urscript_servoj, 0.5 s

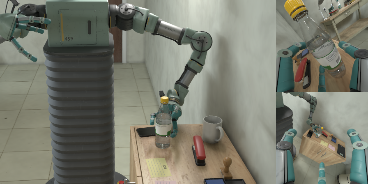R joints 68 37 -28 95 -93 108 -158, 471 -108 473, -14 91 -39, 99 13 -4, 142, tips 0 -82 147, 71 41 147, -71 41 147. L joints 49 73 -118 107 -65 -73 -98, 437 363 97, 95 -31 -8, -31 -95 0, 94, tips 0 58 147, 46 -27 147, -46 -27 147. Torso joints 433. Camera 1843 121 815, -92 8 -38, 8 100 1
servoj([1.1854, 0.6396, -0.4825, 1.6556, -1.6193, 1.8815, -2.7573]) # right
rq_move(0) # right
set_thumb([0.000, -0.082, 0.147]) # right
set_index([0.071, 0.041, 0.147]) # right
set_middle([-0.071, 0.041, 0.147]) # right
servoj([0.8469, 1.2668, -2.0541, 1.8608, -1.1369, -1.2814, -1.7111]) # left
rq_move(86) # left
set_thumb([0.000, 0.058, 0.147]) # left
set_index([0.046, -0.027, 0.147]) # left
set_middle([-0.046, -0.027, 0.147]) # left
set_torso([0.433])

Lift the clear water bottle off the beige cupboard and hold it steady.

servoj([0.8495, 1.2609, -2.0506, 1.8586, -1.1317, -1.2753, -1.7168]) # left
rq_move(82) # left
set_thumb([0.000, 0.053, 0.146]) # left
set_index([0.047, -0.027, 0.147]) # left
set_middle([-0.047, -0.028, 0.147]) # left
